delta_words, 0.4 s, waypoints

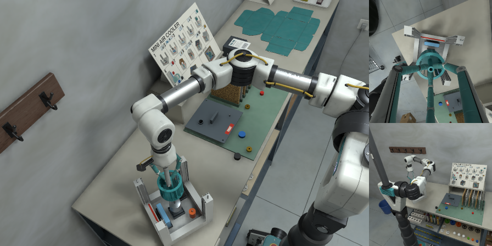R -119 932 507, 0 100 0, -16 0 99, 12, tips 0 -12 198, 11 7 199, -10 6 199. Base. Camera 1217, -5 78 63, 100 7 0

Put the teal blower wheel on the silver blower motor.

R down 7 tipaway 0 close 12t500511496i483490492m518492493 B500500500
